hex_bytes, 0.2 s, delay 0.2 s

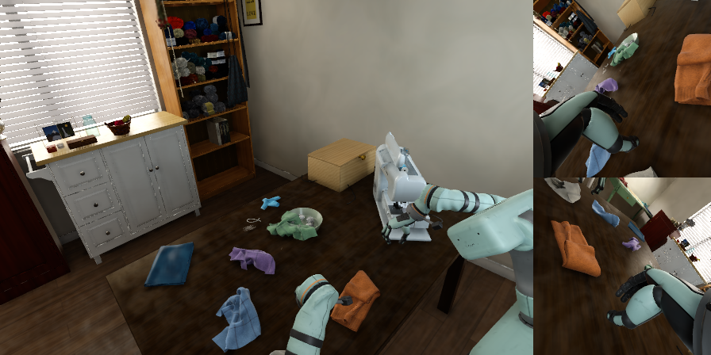R 391 713 800, 1 100 0, -98 0 22, 25, tips 13 21 104, 18 59 105, 4 58 105. L 52 724 550, 1 100 0, 30 0 -95, 35, tips 13 -16 104, 18 -63 106, 3 -63 105. Base. Camera 845, -4 47 88, 100 8 0

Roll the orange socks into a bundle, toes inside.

800800800800800800B0F8008008008008008008008008008807FC83981880390DAC08017D47F98008267F980080E7F9800800800
